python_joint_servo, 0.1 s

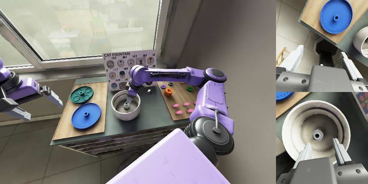R joints 88 69 95 127 -66 -90 41, 444 -188 126, 20 22 -96, 70 -71 -1, 57. L joints 151 35 48 103 -13 -101 78, 454 168 297, 0 0 -100, 0 -100 0, 94. Torso joints 725. Base. Head -32 50. Camera 115 -41 607, 54 -35 -77, -54 -84 0
right.servo_j([1.535, 1.196, 1.655, 2.224, -1.145, -1.579, 0.724])
right.gripper.move(0.057)
left.servo_j([2.643, 0.612, 0.835, 1.793, -0.225, -1.764, 1.354])
left.gripper.move(0.094)
torso.move(0.725)
base.move(0.000, 0.000, 0.000)
head.move(-0.567, 0.874)

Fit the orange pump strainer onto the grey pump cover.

right.servo_j([1.601, 1.384, 1.645, 2.211, -0.973, -1.732, 0.626])
right.gripper.move(0.060)
left.servo_j([2.644, 0.611, 0.836, 1.793, -0.225, -1.764, 1.355])
head.move(-0.566, 0.874)
